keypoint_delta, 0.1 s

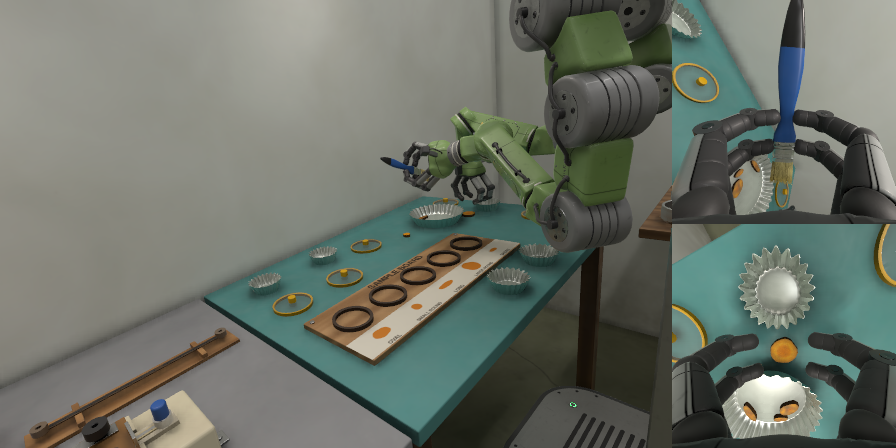R 392 371 1200, 5 100 2, 36 0 -93, 48, tips 18 -32 131, 18 32 131, -18 31 130, -18 -31 131. L 167 208 1044, -67 28 69, 14 -86 49, 10, tips 18 15 130, 18 -11 130, -18 -18 130, -18 19 130. Base. Camera 413, -5 30 95, 99 15 0

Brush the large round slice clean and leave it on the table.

R496516500504499495498499503t500500500i500500500m500501500r500500500 L500500500498509495501491505t500495497i500511493m500508497r500490495 B500500500
